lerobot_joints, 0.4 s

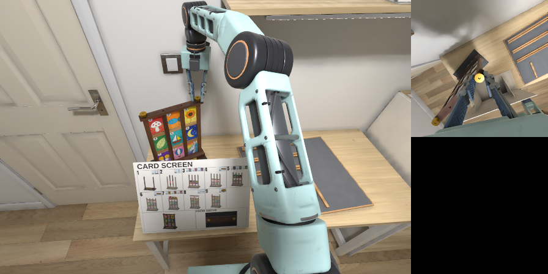R joints -2 52 23 48 -18 84 -151, 664 127 378, -1 1 -100, -18 -98 0, 26. Torso joints 443. Base. Camera 0 131 831, 69 -4 -72, -5 -100 0
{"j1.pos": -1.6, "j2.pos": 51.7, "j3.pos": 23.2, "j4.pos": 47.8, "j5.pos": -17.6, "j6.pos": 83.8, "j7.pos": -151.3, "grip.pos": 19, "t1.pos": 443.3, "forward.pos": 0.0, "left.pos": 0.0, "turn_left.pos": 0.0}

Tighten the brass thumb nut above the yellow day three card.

{"j1.pos": -5.1, "j2.pos": 50.4, "j3.pos": 14.3, "j4.pos": 48.5, "j5.pos": -10.7, "j6.pos": 82.4, "j7.pos": -103.3, "grip.pos": 0, "t1.pos": 443.3, "forward.pos": 0.0, "left.pos": 0.0, "turn_left.pos": 0.0}
